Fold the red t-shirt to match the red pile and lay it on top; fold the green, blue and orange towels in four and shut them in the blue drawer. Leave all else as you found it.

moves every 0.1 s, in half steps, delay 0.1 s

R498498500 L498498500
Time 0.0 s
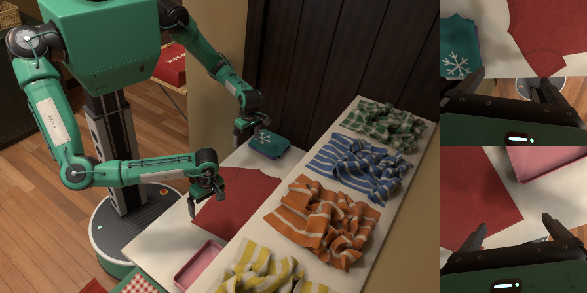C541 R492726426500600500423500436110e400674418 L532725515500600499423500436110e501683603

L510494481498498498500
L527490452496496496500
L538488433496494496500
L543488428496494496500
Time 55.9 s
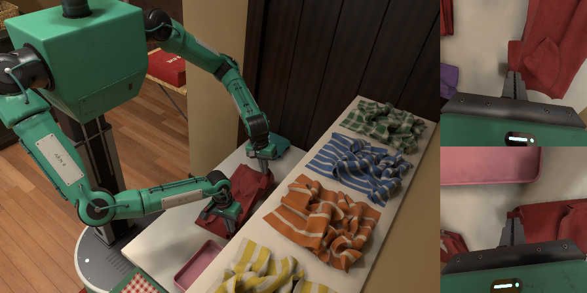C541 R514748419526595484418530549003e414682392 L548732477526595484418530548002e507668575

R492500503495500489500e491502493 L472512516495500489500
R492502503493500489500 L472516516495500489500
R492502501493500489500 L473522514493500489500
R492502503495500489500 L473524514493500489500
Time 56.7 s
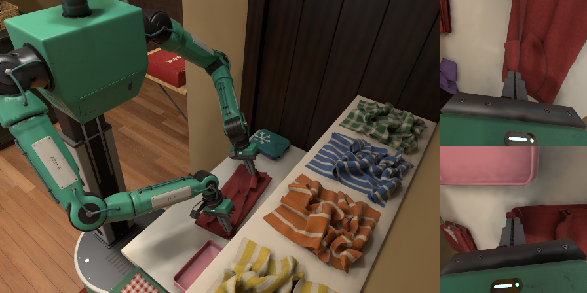C541 R512750420540588476424547545003e407687392 L537741483540588476424547545002e497669586

R496504502495500489500e480518516 L479522510495500489500
R498504500493500489500 L479524510495500489500
R496506502493500489500e482516520 L481524510495500489500
R496508502493500489500e480518520 L483524508495500489500
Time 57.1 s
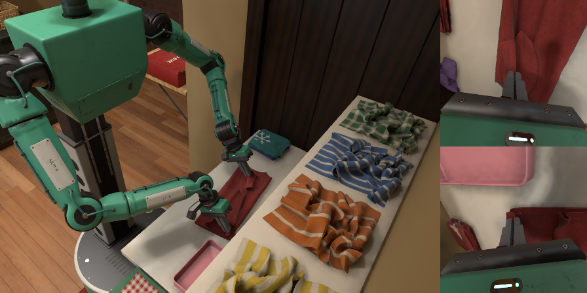C541 R511751421547584472428555543003e403691396 L533746486547584472428555542002e491671589

R496508502495500489500e480518520 L483526508495500489500
R498508500495500489500e482514518 L483524508495500489500
Re491508511 L490512503
L496504502498500498500
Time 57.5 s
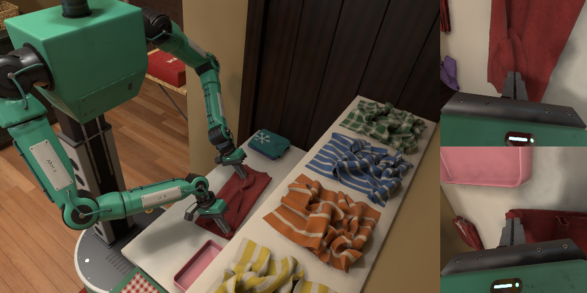C541 R511753421553579469432561540003e399694399 L530752487553579469432561540002e485674590

R498498498
hold
hold
hold
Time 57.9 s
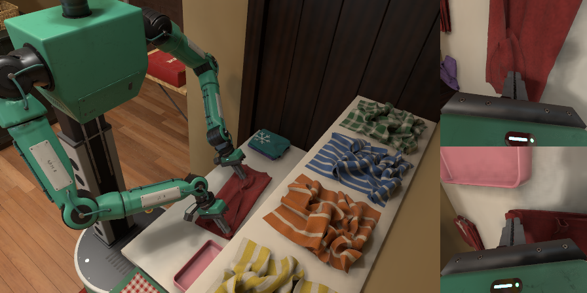C541 R511753421553579469432561540003e399694399 L530752488553579468432562540002e485674590

R498500498
hold
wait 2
L494498501
R496498500e495506514 L487498505
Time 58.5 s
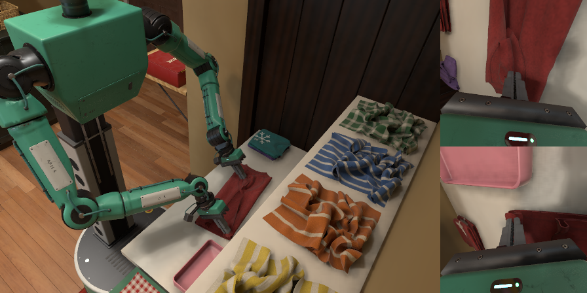C541 R511754421553579469432561540003e399694399 L529752488553579468432562540002e485674590

Re490510521 L485498507
R494500501 L487498507
Re493510515 L487498507
R496500500498500500511 L487500507500500500512
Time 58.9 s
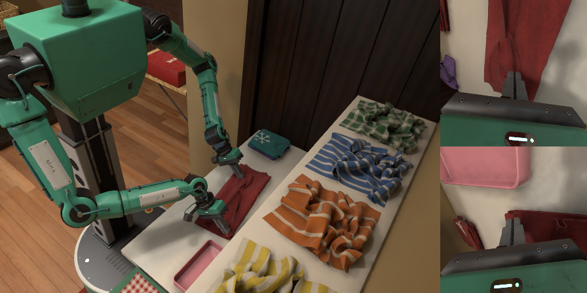C541 R511754421553579469432561540003e397696403 L527752489553579468432562540002e484673592

R496498502 L490498503
R496496502500500500506 L494496501500500500518
R496496502502500500500 L496496500
R496496502 L496496500502500502500
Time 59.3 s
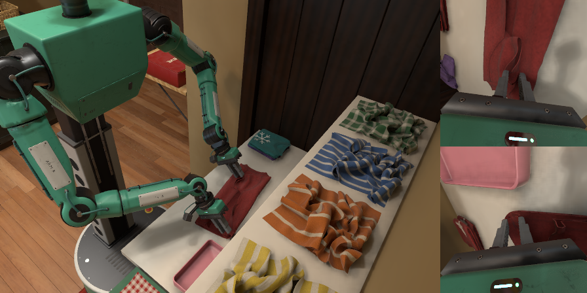C541 R510754421553579469432561540020e396697403 L526752490553579468432562540020e483673592

R496496502502500502500 L496496502
R494498501 L494496501502500502500
R489496505504500504500 L487496505502500504500
R485498509505500509500 L485496509503500506500
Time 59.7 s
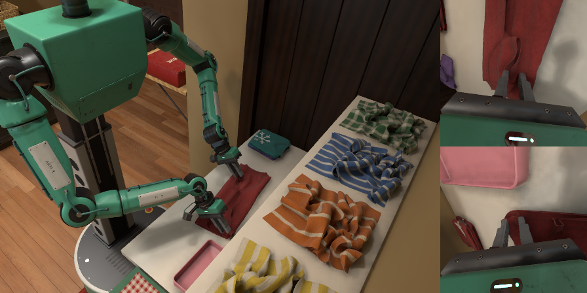C541 R509753422551581470431559541020e396697403 L524752490551581469431559541020e484672593

R481498508507500511500 L479498512505500509500
R479498510507500513500 L477498512507500511500
R475496512509500515500 L475496512507500511500
R477496514510500517500 L475496512507500513500
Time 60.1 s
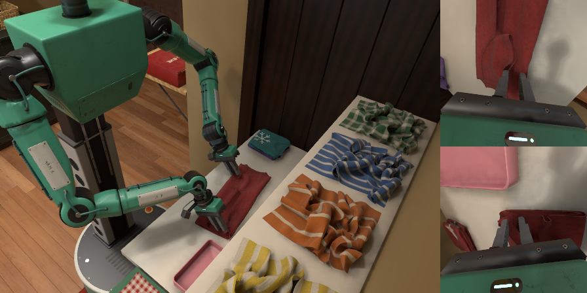C541 R505753424543587475425550544020e396697403 L520751493545585473426552543020e486670594

R479498512510500517500 L477496512509500513500
R483496510509500515500 L483496510509500513500
R485492507509500515500 L487494509507500513500
R487488505509500515500 L489488507507500513500
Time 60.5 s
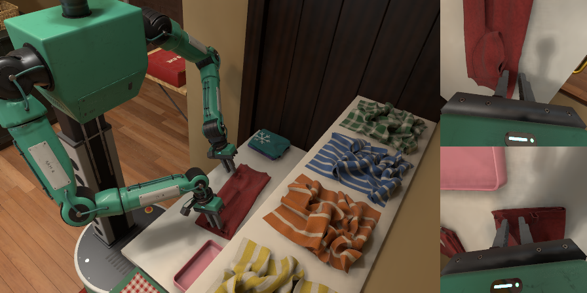C541 R501753426532593481420537548020e397696404 L516751496536591479422542546020e489668594

R488478503509500515500 L491480509507500513500
R486470501507500515500 L495472512507500513500
R488462499507500515500 L499466514509500513500
R488456497509500513500e519488490 L501460514509500513500
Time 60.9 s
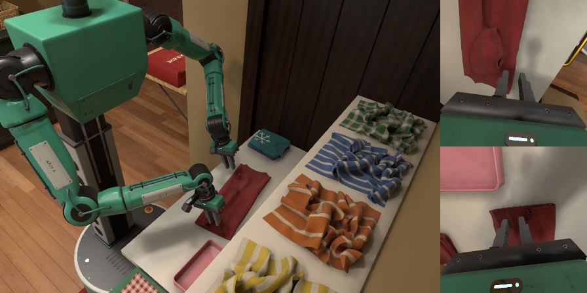C541 R499747427521597487417525549020e400695404 L516745498527595484418531548020e493663595

R490452497509500513500e521486488 L503458514509500515500
R490454495509500515500e523486492 L503458512507500515500
R494470497 L499472508505500509500
hold
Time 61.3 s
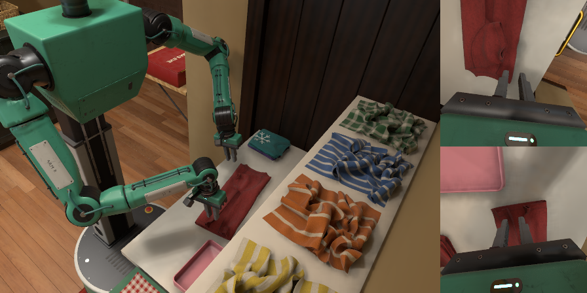C541 R498738426512599493415514551020e403693401 L517738501518598489416521550020e498657596

L496498500500500500500
hold
R500496502500500500540 L502498498500500500540
R507490513502500504540 L521492494504500504540
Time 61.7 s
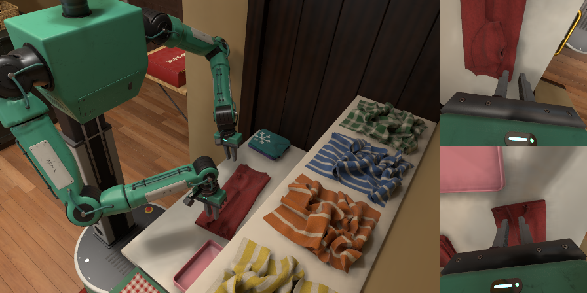C541 R498738426512599493415514551020e403693402 L517738501518598489416521550027e498657595

R514486523503500506540 L541484490505500509540
R519482530505500507540 L551480487507500513540
R519482530505500509540 L550480485507500513500
R517482530505500509540 L548478484507500511500
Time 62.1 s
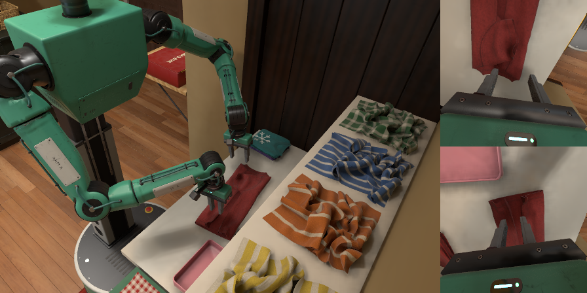C541 R502735432506600496414508551048e411691406 L527734498510599494415511551060e503658590

R515480532505500507540 L549478487507500511500
R515480532503500506500 L547478486507500511500
R516482528503500506500 L543480486505500511500
R510488517504500504500 L527488492503500506500
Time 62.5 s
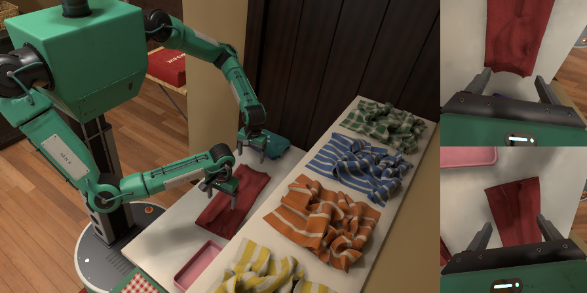C541 R507731439501600499414501551088e418688412 L539730495501600499414501551088e508660582

hold
L498496500
L496496500
hold
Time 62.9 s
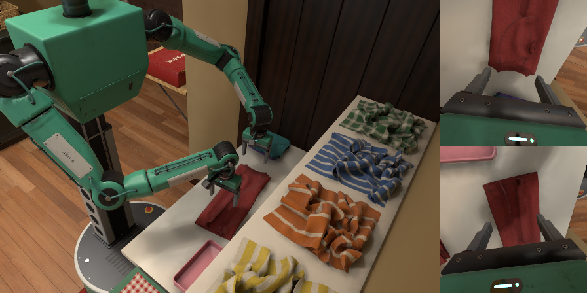C541 R507730440500600500414500551088e419687412 L540730495500600500414500551088e509660581

R498508500e507504495 L498508500e498514498
R498522500e507518495 L498522500e498528498
R498536500e504532498 L498536500e500538498
R498546500e502540502 L498546500e500544496
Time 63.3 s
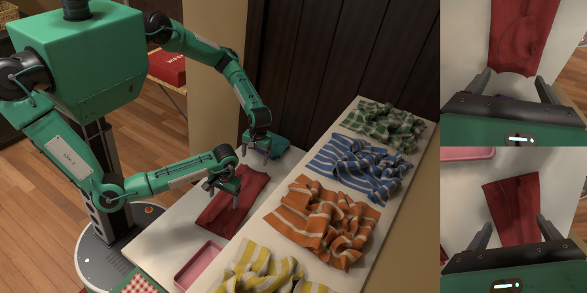C541 R507736440500600500414500551088e419691412 L540735495500600500414500551088e508665581

R496548500e502540502 L498546500e498546496
R496540500e502538502 L496540500e500544496
R498538500e504538502 L496536500e500542498
R498538500e504538502 L498538500e500542498
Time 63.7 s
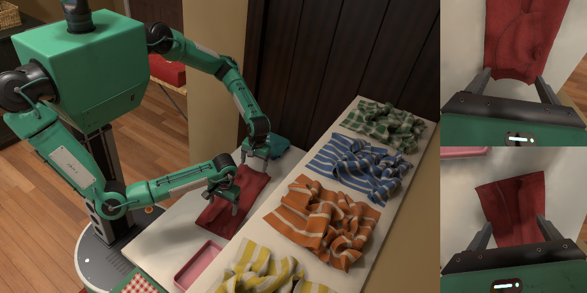C541 R507746440500600500414500551088e419701412 L540745495500600500414500551088e508674581

R498536500e504536500 L498536500e502540496
R498534500e504536500 L498534500e502540498
R498532500e504538500 L498532500e502540498
R496524500e506536499 L496522500e504536500
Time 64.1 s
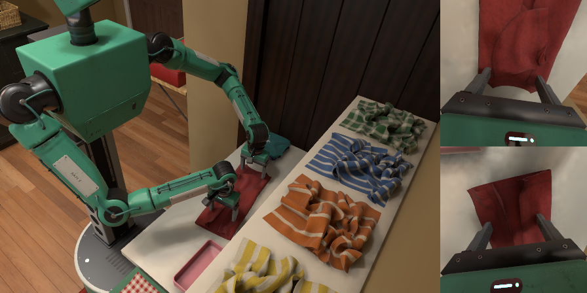C541 R507754440500600500414500551088e419709412 L540754495500600500414500551088e508683581

L496508500
hold
R498498500
L498500500
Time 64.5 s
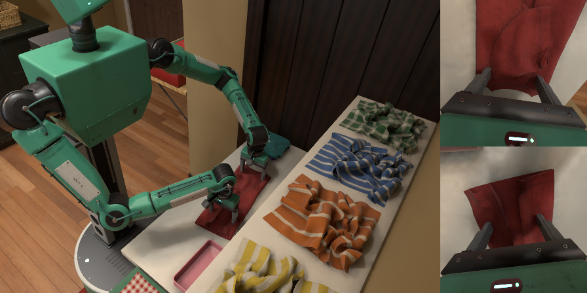C541 R507755440500600500414500551088e419712411 L540755495500600500414500551088e508685582

hold
hold
R498502500 L498502500
R496504500 L496506500
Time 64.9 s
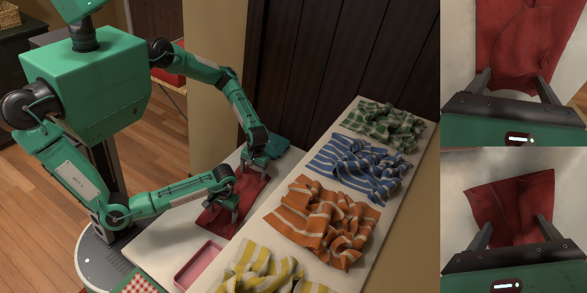C541 R507756440500600500414500551088e419712412 L540755495500600500414500551088e508685581

R496506500 L496506500
L496506498500500502500
R498502500
hold
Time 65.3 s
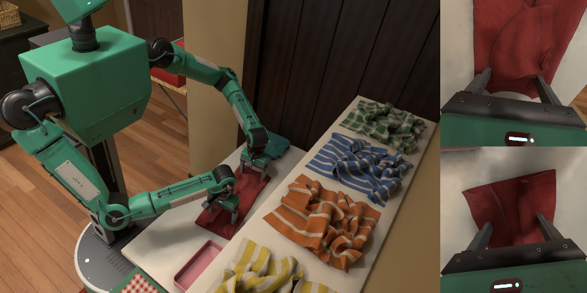C541 R507757440500600500414500551088e419712412 L540757494499600500414500551088e508686581

L498498500
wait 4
L498500500
hold
hold
hold
R498502500 L498500500
L498502500
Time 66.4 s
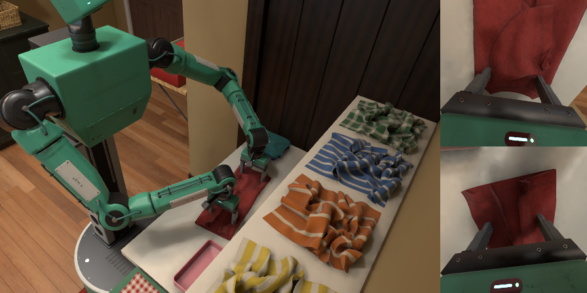C541 R507757440500600500414500551088e419712412 L540757494499600500414500551088e508686581

hold
hold
R498502500 L498504500
R498504500
L496504500
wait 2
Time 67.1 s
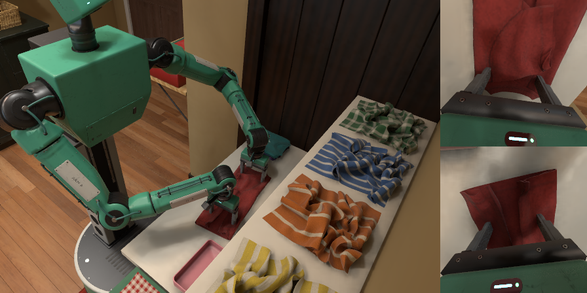C541 R507758440500600500414500551088e419712412 L540757494500600500414500551088e508686581

R500504496500496500500 L494506499500496500500
R505504492500492500500 L492506499500492500500
R507504489500490500500 L490506499502492500500
R509504487500490500500 L488506499502490500500
R511504485498490500500 L484506499500488500500
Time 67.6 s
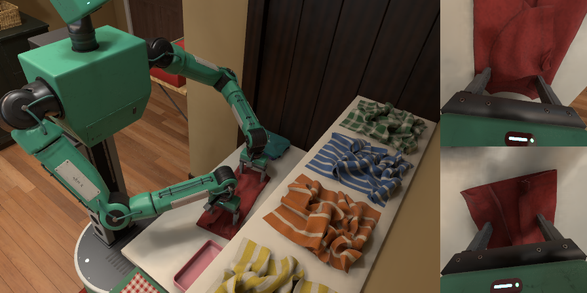C541 R509758438500600500411500546088e420711411 L539757494500600500412500547088e508687581

R511504485498488500500 L484506501500488502500
R511504485500486500500 L484506501500486502500
R514504483500486500500 L482506498500486500500
R516504483500484500500 L480506498502484500500
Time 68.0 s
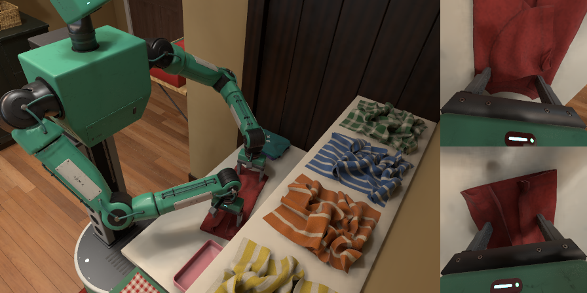C541 R512758435500600500407500538088e423708409 L536757494500600499407500538088e506688581

R516504483500484500500 L478506496502484500500
R516504481500482500500 L478506496500482500500
R518504482500482500500 L476506496500482502500
R518504482500482500500 L474506496500482502500
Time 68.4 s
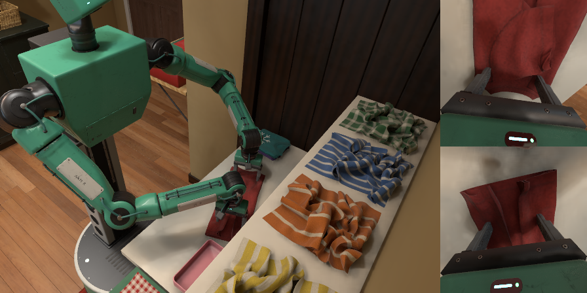C541 R516758432500600500403500526088e427705408 L533757493500600500403500526088e505690581

R518504484500480500500 L472506493500480500500
R518504484500480498500 L471506491502478500500
R518504484500478498500 L469506489502478500500
R518504484500478500500 L467506489500478500500
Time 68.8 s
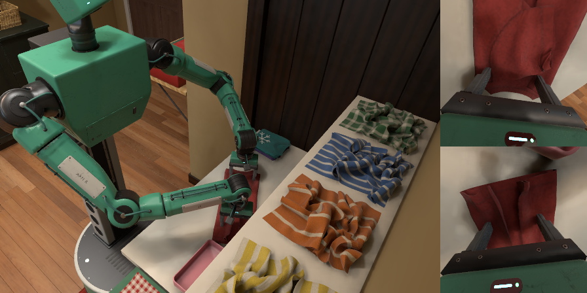C541 R520758428500600500401500511088e430701406 L527757491500600500401500510088e503693580

R517504486498478500500 L467506489500478502500
R515504485498478500500 L465506487500478502500
R515504485500478500500 L463506485500478500500
R513504487500476500500 L459506484500478500500
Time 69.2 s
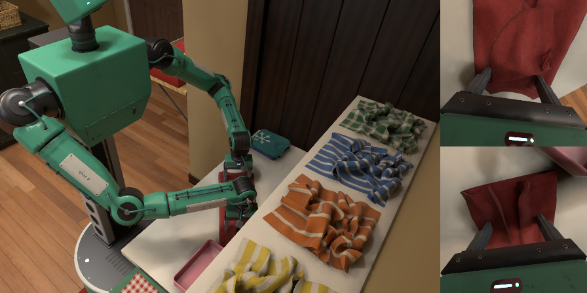C541 R524758425500600500400500495088e434697406 L521757489500600499400500494088e500696579

R511504489500476500500 L457506482502478500500
R509504489500476500500e514482495 L457506482502476500500
R509504491500476498500 L456506480500476500500
R507504491500478498500 L456508480500478500500
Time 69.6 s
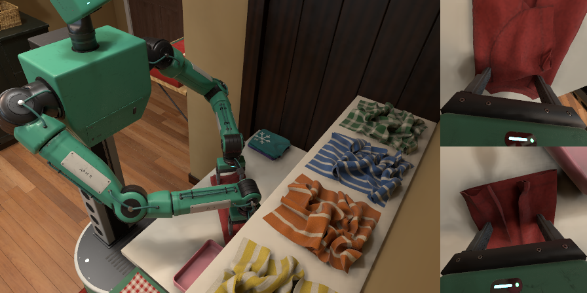C541 R527758423500600500403500477088e436694405 L513757485500600500403500477088e496702576

R505504492500478500500 L456508480500478500500
R503504492500476500500 L454506478500476500500
R501504494500476500500 L454508476502476500500
R498504496500478500500 L454508476502478500500
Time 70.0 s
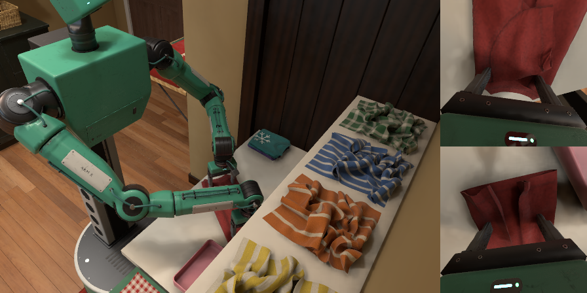C541 R528758422500600500408500461088e438692405 L504757480500600499408500460088e491708571

R498504496500478500500 L454508476500480500500
R496504498500480500500 L454508476500480500500
R494504497500480500500 L456508476502480500500
R494504497500480500500 L458508476502480500500
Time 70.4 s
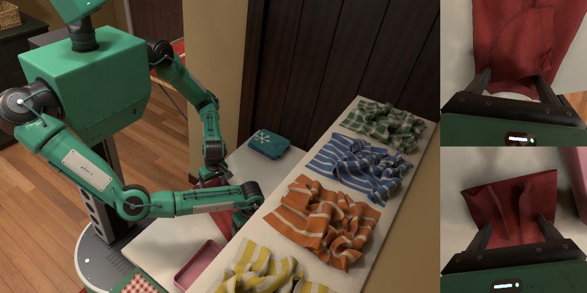C541 R529758421500600500415500447088e438692404 L495757475500600499415500447088e486714566

R494504499500480500500 L458508476500482500500
R492504501500482500500 L460508478500482500500
R490504501500482500500 L462508478502482500500
R490504501500484500500 L464508479502484500500
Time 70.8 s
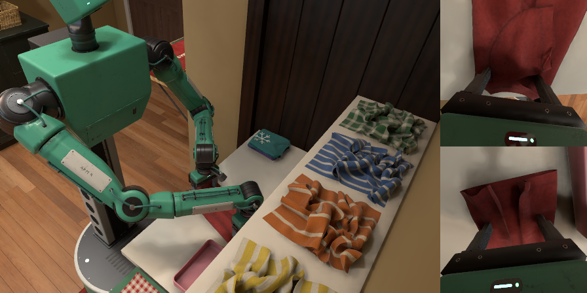C541 R528758421500600500423500436088e437692403 L487757470500600499424500435088e480719560

R490504501500484500500 L466508479500486500500
R490504501500486500500 L468508481500486500500
R492504501500488500500 L469508483502488500500
R492504501500488500500 L473508483502488500500
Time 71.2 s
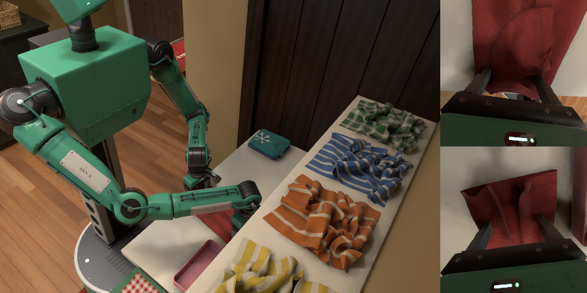C541 R527758422500600499432500427088e436693402 L480757465500600500432500427088e475723555

R492504501500488500500 L477508484500490500500
R492504501502490502500 L479508486500490500500
R492504501502492502500 L481508488502492500500
R494504501500494500500 L487508493502496500500
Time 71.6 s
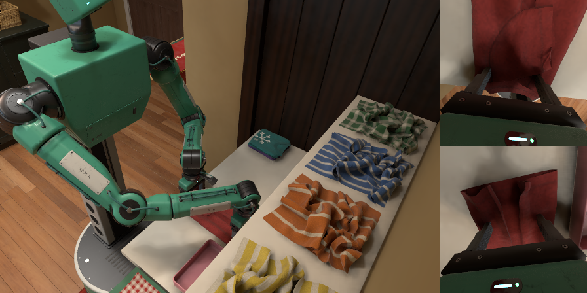C541 R526758422500600500437500423088e436693401 L476757462500600499437499422088e471725552

R494504499
hold
hold
R496490500 L496494502
